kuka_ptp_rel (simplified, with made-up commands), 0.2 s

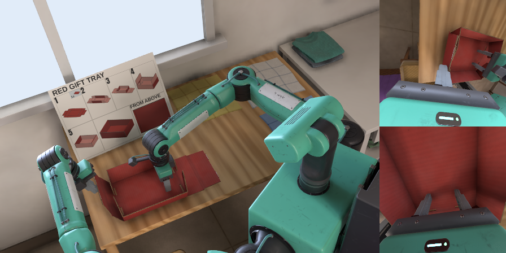R joints 92 11 -96 88 92 -84 18, 570 49 775, 0 0 -100, 86 -51 0, 60. L joints 89 39 -79 69 107 -99 4, 688 256 877, -18 -32 -93, -45 -81 36, 0. Torso joints 450. Base. Camera -170 663 2040, 47 -50 -72, -79 -61 -9

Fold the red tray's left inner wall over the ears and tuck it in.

R: PTP_REL {A1 -0.19, A2 -0.04, A3 -0.14, A4 -0.04, A5 -0.18, A6 0.17, A7 0.02}
R: GRIP(60.4)
L: PTP_REL {A1 1.42, A2 0.00, A3 -1.86, A4 4.03, A5 -0.83, A6 1.34, A7 3.59}
SET_torso({t1 2.6})
